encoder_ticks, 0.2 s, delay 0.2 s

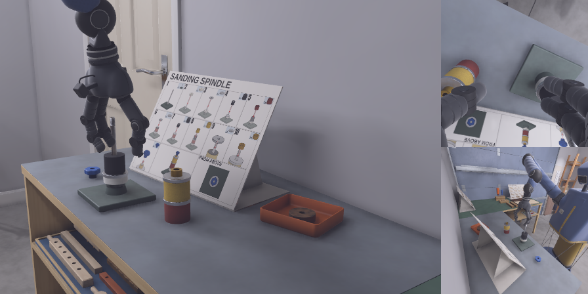R joints 132 21 -110 120 -60 23 60, 626 52 158, 14 13 -98, -66 75 1, 72, tips 0 -48 176, 15 46 178, -15 46 178. Torso joints 465. Base. Camera 592 -1005 425, 22 94 -26, 97 -23 1
3554,2282,793,3410,1366,2309,2733,72,0,-48,176,15,46,178,-15,46,178,465,0,0,2048

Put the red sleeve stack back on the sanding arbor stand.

3546,2251,709,3250,1314,2419,2562,72,0,-47,176,15,47,178,-15,47,178,464,0,0,2048
